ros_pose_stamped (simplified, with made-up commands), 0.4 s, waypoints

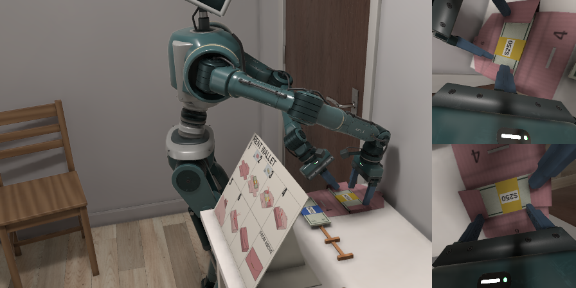R 505 -285 30, -20 3 -98, -19 98 7, 91. L 443 -224 28, 62 -28 -73, -78 -29 -55, 0. Base. Camera 66 -1637 828, -1 92 -40, 100 -1 -6
right_pose: {position: {x: 0.5053, y: -0.2846, z: 0.0303}, orientation: {x: 0.099, y: -0.990, z: -0.026, w: 0.099}}
right_gripper: {position: 0.0914}
left_pose: {position: {x: 0.4425, y: -0.2240, z: 0.0281}, orientation: {x: -0.722, y: 0.587, z: -0.354, w: 0.091}}
left_gripper: {position: 0.0000}
base: {forward: 0.0000, left: 0.0000, turn_left: 0.000}

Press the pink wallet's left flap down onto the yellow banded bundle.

right_pose: {position: {x: 0.5016, y: -0.2719, z: 0.0252}, orientation: {x: 0.106, y: -0.989, z: -0.032, w: 0.103}}
right_gripper: {position: 0.1059}
left_pose: {position: {x: 0.4435, y: -0.2204, z: 0.0195}, orientation: {x: -0.727, y: 0.588, z: -0.342, w: 0.093}}
base: {forward: 0.0000, left: 0.0001, turn_left: 0.000}
